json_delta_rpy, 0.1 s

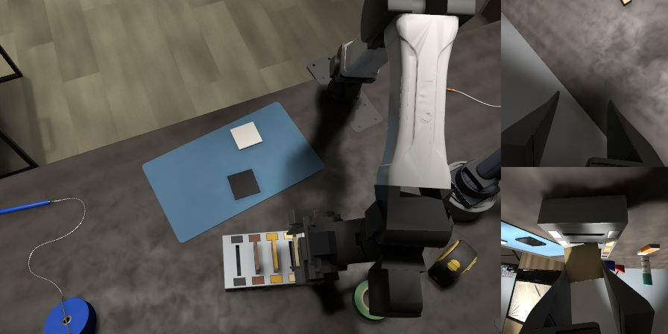R 338 -33 73, 64 -41 -64, 37 91 -22, 49. L 372 302 154, 48 -14 -86, -81 -45 -38, 75. Camera 483 92 714, -21 -40 -89, -89 45 0

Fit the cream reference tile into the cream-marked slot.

{"right": {"position": {"x": 1.9, "y": -0.5, "z": -0.2}, "rotation": {"roll": 0.0, "pitch": 0.0, "yaw": -0.3}, "grip": 0.52}}
